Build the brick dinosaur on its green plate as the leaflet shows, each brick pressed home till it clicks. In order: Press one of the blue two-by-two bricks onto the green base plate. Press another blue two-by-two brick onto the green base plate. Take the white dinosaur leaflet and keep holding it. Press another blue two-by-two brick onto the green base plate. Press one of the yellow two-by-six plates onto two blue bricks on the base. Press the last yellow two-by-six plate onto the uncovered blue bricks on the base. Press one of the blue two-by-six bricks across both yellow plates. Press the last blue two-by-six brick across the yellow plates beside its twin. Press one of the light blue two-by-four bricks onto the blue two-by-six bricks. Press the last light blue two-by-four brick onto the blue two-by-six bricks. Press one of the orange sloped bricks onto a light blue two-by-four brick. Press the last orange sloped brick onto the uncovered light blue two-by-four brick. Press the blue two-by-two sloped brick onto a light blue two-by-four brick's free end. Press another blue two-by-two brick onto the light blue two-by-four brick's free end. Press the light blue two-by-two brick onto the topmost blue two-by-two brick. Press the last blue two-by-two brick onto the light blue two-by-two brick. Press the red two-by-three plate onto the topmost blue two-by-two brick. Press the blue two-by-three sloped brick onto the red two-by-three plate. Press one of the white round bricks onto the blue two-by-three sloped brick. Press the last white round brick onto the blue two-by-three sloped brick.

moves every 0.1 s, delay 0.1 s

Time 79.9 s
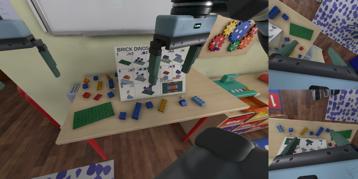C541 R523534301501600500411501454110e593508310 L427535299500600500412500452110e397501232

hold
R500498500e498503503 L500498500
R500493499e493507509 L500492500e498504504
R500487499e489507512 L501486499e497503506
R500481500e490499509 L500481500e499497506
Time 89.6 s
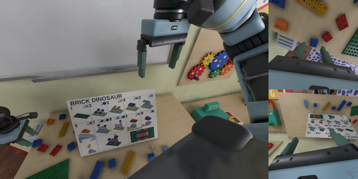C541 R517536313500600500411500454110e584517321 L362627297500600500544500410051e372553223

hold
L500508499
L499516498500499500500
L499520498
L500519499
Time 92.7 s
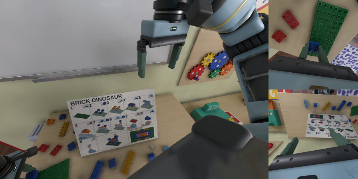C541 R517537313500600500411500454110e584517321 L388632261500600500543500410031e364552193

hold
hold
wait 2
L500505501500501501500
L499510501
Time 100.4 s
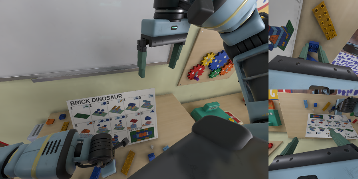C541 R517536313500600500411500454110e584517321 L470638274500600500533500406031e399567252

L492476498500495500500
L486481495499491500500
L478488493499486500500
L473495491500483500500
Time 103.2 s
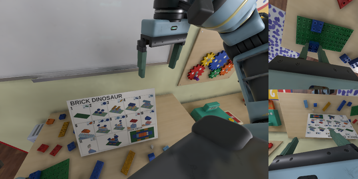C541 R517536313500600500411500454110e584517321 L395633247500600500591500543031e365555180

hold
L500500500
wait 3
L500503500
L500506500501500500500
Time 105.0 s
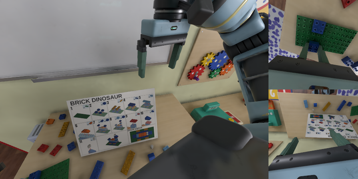C541 R517536313500600500411500454110e584517321 L394636247499600501590500543031e365556180

L500511500
L500511500
L500512500
L500511500
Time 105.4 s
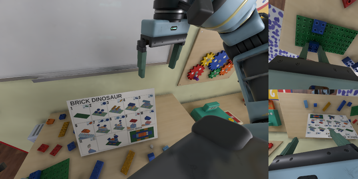C541 R517536313500600500411500454110e584517321 L394637248499600501590500543031e364556181

L500506500
L500502500
L500501500
hold
hold
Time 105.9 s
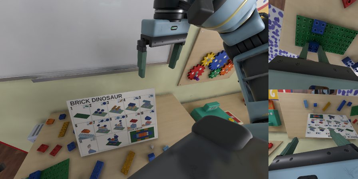C541 R517536313500600500411500454110e584517321 L394636247499600501590500543031e365556180

hold
L500501499500500499513
hold
hold
hold
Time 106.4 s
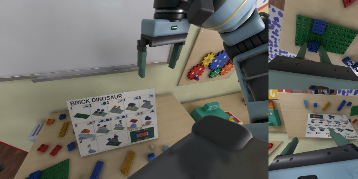C541 R517536313500600500411500454110e584517321 L394637247500600501591500543044e365556180

hold
hold
L500488502
L499478506501500501500
L495479518503501502500
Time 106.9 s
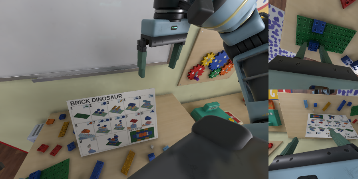C541 R517536313500600500411500454110e584517321 L394633248500600501590500543044e365556180

L492487531504502502508
L489494544506502503500e499500529
L487498553508503503500e500500533
L486500556509503504500e502503536
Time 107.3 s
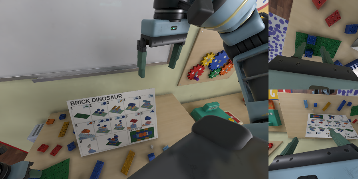C541 R517536313500600500411500454110e584517321 L390628263496600509592500540052e364555187

L487501557510503504500e503505534
L487500557510503504500e505505534
L485499557509503504500e507505534
L486500557509504503500e508505533
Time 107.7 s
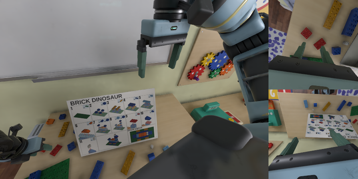C541 R517536313500600500411500454110e584517321 L384628287492597522593500536052e366557202

L486502557510504503500e510507533
L486501557510503504500e512507533
L486500557510503504500e514507534
L487501557510503503500
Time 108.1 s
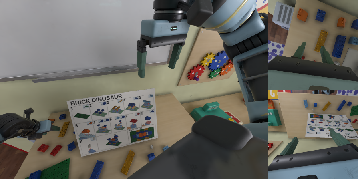C541 R517536313500600500411500454110e584517321 L379628309489593534595500531052e370559217

L487501555510503503500
L488501548508502503500
L490500539507502502500
L493500527505502501500
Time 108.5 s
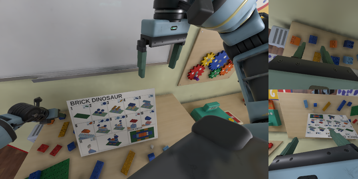C541 R517536313500600500411500454110e584517321 L373628333487587547596500527052e378563231

L496501515503501501500
L498501506
hold
hold
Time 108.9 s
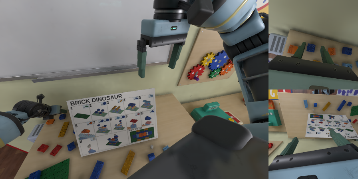C541 R517536313500600500411500454110e584517321 L372628339487586550597500526052e382564237

L500500500
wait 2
L498510499
L497519498500499500500
L498521499
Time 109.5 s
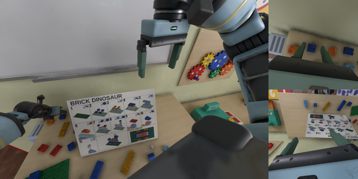C541 R517536313500600500411500454110e584517321 L371631339487585550597500526052e383565237

L499515500
L500508500
hold
hold
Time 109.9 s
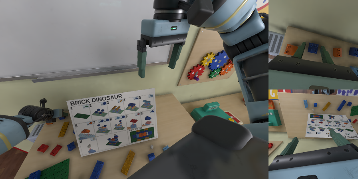C541 R517536313500600500411500454110e584517321 L371636339486585550596500526052e384569238

L500500500500500500460
L500500500500500500460
L500500500500500500460
L500500500500500500464
hold
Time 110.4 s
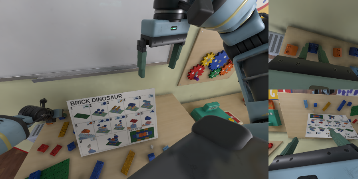C541 R517536313500600500411500454110e584517321 L371636339486585550596500526031e384569237

hold
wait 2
L500490499
L501480498500501500500
L503476492500505500500
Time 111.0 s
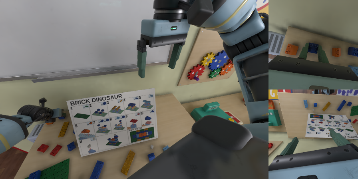C541 R517536313500600500411500454110e584517321 L371634339486585550596500526031e384568237

L508481485500509500500
L510489478500513500500
L513495473500516500500e482493472
L515498470500518499500
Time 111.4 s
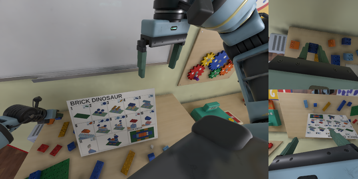C541 R517536313500600500411500454110e584517321 L374627331494585552599500511031e377564229

L515499470500518499500
L515500470500518500500
L515499470500518500500
L514499470500518499500
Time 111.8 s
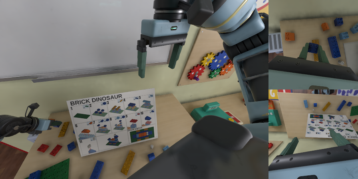C541 R517536313500600500411500454110e584517321 L381626318507585552599501485031e371562217

L514500469500518499500
L515500469500518500500
L515499469500518500500
L514499469500518500500
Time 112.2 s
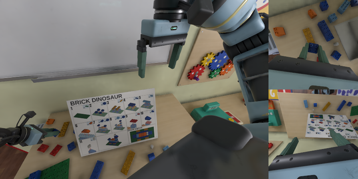C541 R517536313500600500411500454110e584517321 L387626305521585548591501459031e368562205

L514499468500518499500e496495480
L514499469500518499500
L514499469500518500500
L515500468499519500500
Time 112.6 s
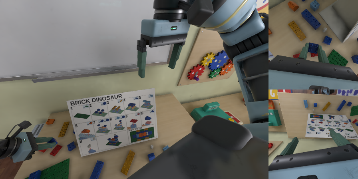C541 R517536313500600500411500454110e584517321 L393626291533585541577500436031e366560196

L514499469500518500500
L512500472500516500500
L510500476500513500500
L508500482500510500500
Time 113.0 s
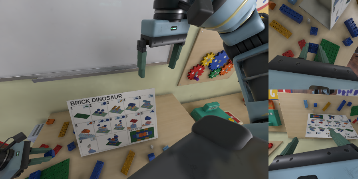C541 R517536313500600500411500454110e584517321 L399626279542585531558501419031e365560188

L506501486499508500500
L506505486499508499500
L506510484500509499500
L505515488500507500500
